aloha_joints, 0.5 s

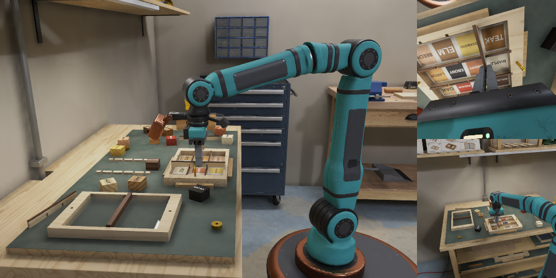R joints -19 -7 111 0 76 19, 549 165 66, 0 0 -100, 2 100 0, 4. Base. Camera 443 1218 466, 7 -95 -29, -100 -7 -1
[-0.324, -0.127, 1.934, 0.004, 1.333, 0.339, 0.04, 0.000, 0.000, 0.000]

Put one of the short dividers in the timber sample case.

[-0.323, -0.119, 1.971, 0.004, 1.286, 0.338, 0.00, 0.000, 0.000, 0.000]
